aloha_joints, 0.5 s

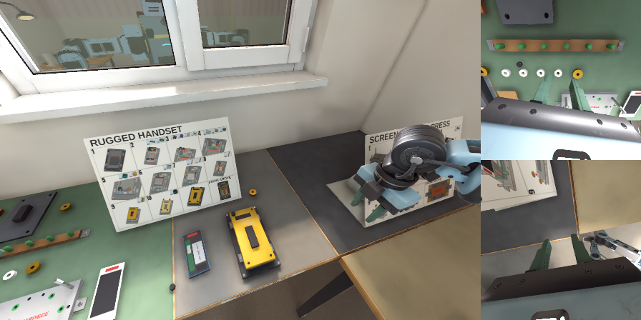R joints 125 70 -103 118 -89 85 -57, 429 -346 136, 1 0 -100, -97 -26 -1, 40. L joints 92 93 -77 96 90 -80 5, 379 599 96, 0 0 -100, 3 -100 0, 36. Torso joints 421. Base. Head -3 41. Camera 190 -4 537, 75 -4 -66, -5 -100 0
[1.608, 1.618, -1.336, 1.674, 1.570, -1.402, 0.083, 0.32, 2.174, 1.216, -1.798, 2.065, -1.560, 1.476, -0.988, 0.36, 0.421, 0.000, 0.000, 0.000, -0.050, 0.720]

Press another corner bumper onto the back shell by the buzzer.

[1.523, 1.589, -1.354, 1.275, 1.654, -1.314, -0.078, 0.35, 2.174, 1.216, -1.798, 2.065, -1.560, 1.476, -0.988, 0.36, 0.421, 0.000, 0.000, 0.000, -0.049, 0.720]
